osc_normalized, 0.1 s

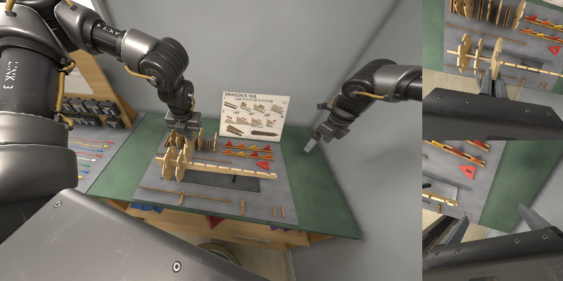R 640 -260 284, 0 0 -100, 71 -70 0, 110. L 452 239 335, 15 3 -99, 20 -98 0, 6. Base. Camera 125 26 729, 63 23 -74, 34 -94 0

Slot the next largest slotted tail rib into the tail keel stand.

[0.000, 0.000, 0.000, 0.000, 0.000, 0.000, -1.00, 0.000, -0.003, -0.042, 0.000, 0.000, 0.000, 1.00, 0.000, 0.000, 0.000]
